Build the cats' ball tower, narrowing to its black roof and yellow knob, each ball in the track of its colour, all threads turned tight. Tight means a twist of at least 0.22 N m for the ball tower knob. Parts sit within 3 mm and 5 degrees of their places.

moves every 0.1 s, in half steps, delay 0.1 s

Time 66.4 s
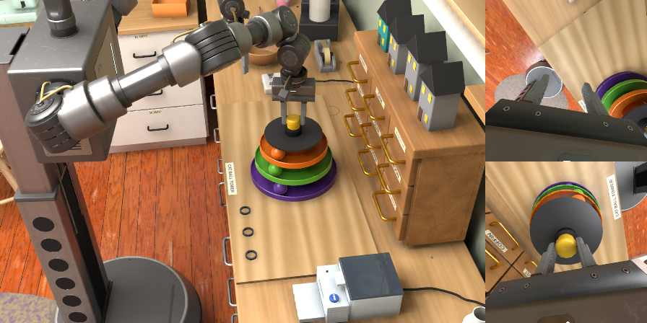C540 R520741579499600500406499533038e469659539 L480738647500600500576500435064e449646697

R491504496500618500500e499518522
R491504496500620500500e499518522
R491504496500622500500e500518523
R491504496498620501500e498520524
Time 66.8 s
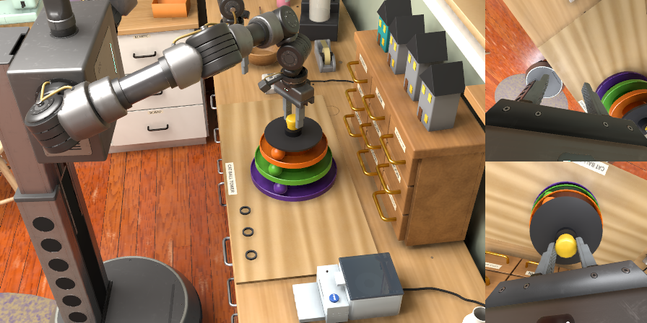C540 R520741579499600500460499592038e469659538 L480738647500600500576500435064e449646697

R491504496498622501500e498520524
R491504496498620501500e498520524
R491504496497620499500e498520524
R491504496498620501500e498518524
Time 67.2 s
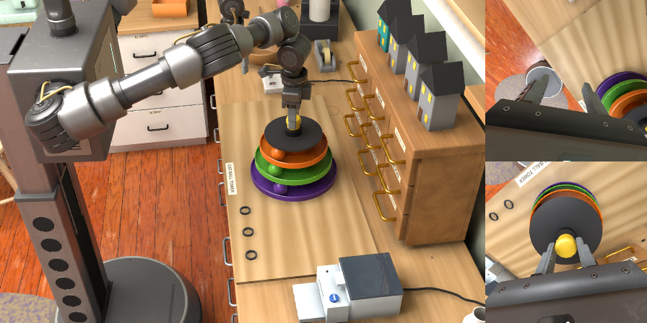C540 R520741579499600501541500591038e470659538 L480738647500600500576500435064e449646697

R491504496498620501500e498522524
R491504496498620501500e497520527
R491504496498620501500e497520527
R491504496498620501500e497518527
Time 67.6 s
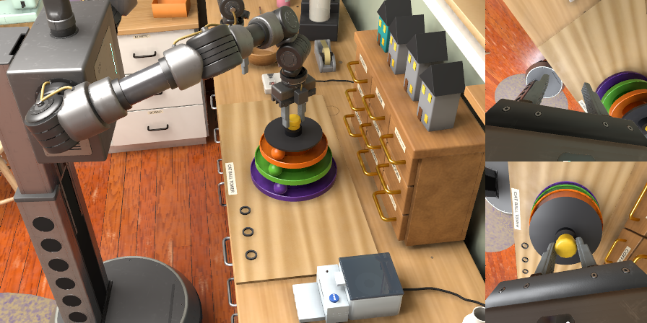C540 R520741579500600500595500532038e470659538 L480738647500600500576500435064e449646697

R491504496498620501500e496518525
R491504496501622502500e499518522
R491504496501622502500e499520526
R491504496500622500500e500522523
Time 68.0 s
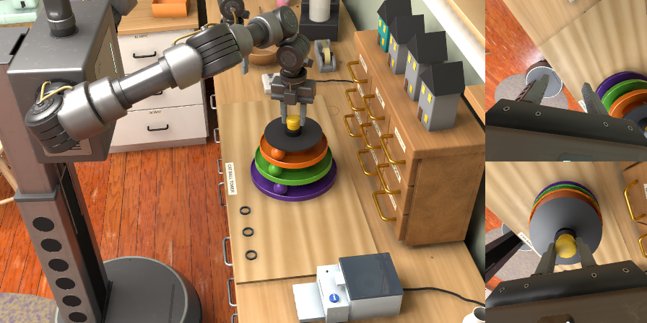C540 R520741579500600500587500451038e470659538 L480738647500600500576500435064e449646697

R491504496500620500500e499520526
R491504496501620502500e501524525
R491504496500612500510e499522526
R491504496500574500500e498520524
